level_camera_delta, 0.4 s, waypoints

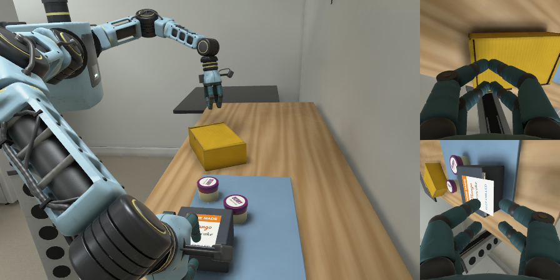R -64 338 362, 13 70 70, -13 71 -69, 23, tips 19 -20 131, 19 20 131, -19 20 131, -19 -20 131. L 0 309 1103, 6 98 -19, 27 -20 -94, 0, tips 19 4 131, 19 -9 131, -19 -6 131, -19 6 131. Base. Camera 474, -2 38 92, 100 6 0

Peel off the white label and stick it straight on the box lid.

R504535520500500500501t500500500i500500500m500500500r500500500 L500500500t500498499i500504498m500504498r500495498 B500500500
